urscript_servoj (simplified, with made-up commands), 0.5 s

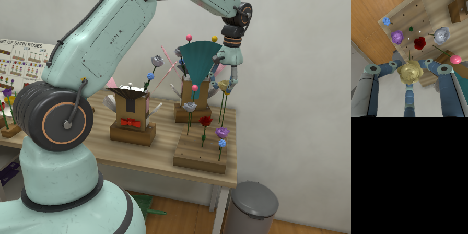R joints 65 38 70 8 69 -68, 254 -544 230, 0 0 -100, 100 1 0, 40, tips 0 -28 146, 24 14 146, -24 14 147. Torso joints 273. Base. Camera -524 -73 570, 83 -31 -47, -31 -95 7
servoj([1.1321, 0.6629, 1.2167, 0.1321, 1.2073, -1.1812])
rq_move(183)
set_thumb([0.000, -0.028, 0.146])
set_index([0.024, 0.014, 0.146])
set_middle([-0.024, 0.014, 0.147])
set_torso([0.273])
set_base([0.000, 0.000, 0.0000])

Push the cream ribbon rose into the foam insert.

servoj([1.0807, 0.5171, 1.1308, 0.1210, 1.4422, -1.1089])
rq_move(186)
set_thumb([0.000, -0.027, 0.146])
set_index([0.023, 0.013, 0.146])
set_middle([-0.024, 0.014, 0.146])
